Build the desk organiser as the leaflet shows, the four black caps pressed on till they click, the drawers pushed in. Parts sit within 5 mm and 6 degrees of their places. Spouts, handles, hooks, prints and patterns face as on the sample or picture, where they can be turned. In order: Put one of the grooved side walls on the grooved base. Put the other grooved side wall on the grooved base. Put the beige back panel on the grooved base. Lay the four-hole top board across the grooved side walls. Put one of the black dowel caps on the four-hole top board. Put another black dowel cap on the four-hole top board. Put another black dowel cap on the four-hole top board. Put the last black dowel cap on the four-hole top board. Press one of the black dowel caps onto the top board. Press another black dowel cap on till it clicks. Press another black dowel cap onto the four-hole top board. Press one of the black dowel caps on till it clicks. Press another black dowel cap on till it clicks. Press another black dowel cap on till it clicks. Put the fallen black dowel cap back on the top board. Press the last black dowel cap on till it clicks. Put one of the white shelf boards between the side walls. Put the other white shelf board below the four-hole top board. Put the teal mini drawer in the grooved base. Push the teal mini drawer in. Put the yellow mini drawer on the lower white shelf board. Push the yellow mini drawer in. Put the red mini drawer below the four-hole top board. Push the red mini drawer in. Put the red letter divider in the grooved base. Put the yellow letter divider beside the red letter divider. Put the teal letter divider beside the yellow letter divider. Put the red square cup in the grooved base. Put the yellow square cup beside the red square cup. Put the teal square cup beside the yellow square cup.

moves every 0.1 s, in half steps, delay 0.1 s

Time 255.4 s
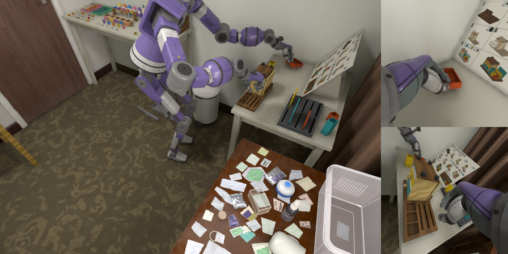C547 R578680478517598505595482526018t515531624i524563625m506563625r490540566e488621424 L659699575534581452418500443000t515460624i524446626m506445625r490460562e548657594

hold
L500500498r500499497
L495506485500490500500e495506495
L490510471500476500500e490510481
L485512464500470500500r500499499e488510471
L485510462500470500500e493506466
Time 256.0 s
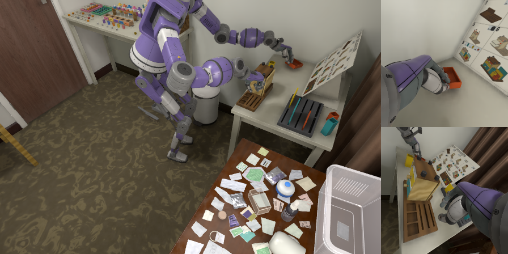C547 R578680478517598504595482526018t515531624i524563625m506563625r490540566e488621424 L658700572537581455423500436000t515461624i524446626m506446625r490459557e547659592

L487510465500470500500r500499499e497502467
L487512465500470500500r500499499e501498465
L489510465500470500500e504492460
L489512465500470500500
L490510469500476500500
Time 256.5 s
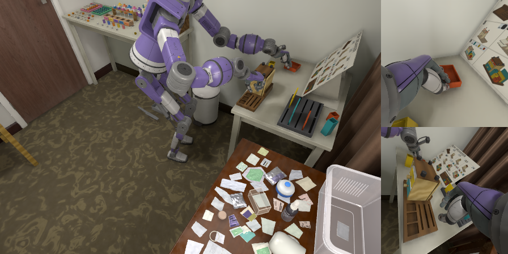C547 R578680478517598504595482526018t515531624i524563625m506563625r490540566e488621424 L655703564548581467443500418000t515461624i523447625m506445625r490457556e546659583

L492508480500484500500t501494498i500503499m500503498
Lt500498500i500501500m500501500
L498502498t500501500i500499500m500499500
Lt500501500i499498500m500499500
Lt500501500i500498500m500498500
